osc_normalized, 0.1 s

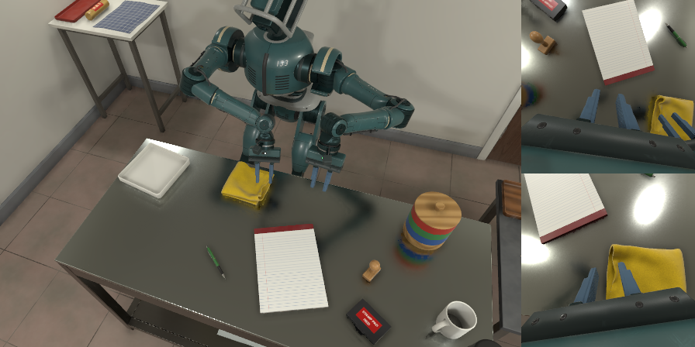R 471 136 83, 52 17 -84, 31 -95 0, 36. L 504 351 200, 40 0 -92, 0 -100 -1, 30. Base. Camera 1219 524 1162, -55 -30 -78, -42 91 -5

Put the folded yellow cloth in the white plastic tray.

[-0.010, -0.132, 0.033, 0.003, -0.015, -0.067, -0.20, 0.000, 0.000, 0.000, 0.000, 0.000, 0.000, 0.46, 0.000, 0.000, 0.000]
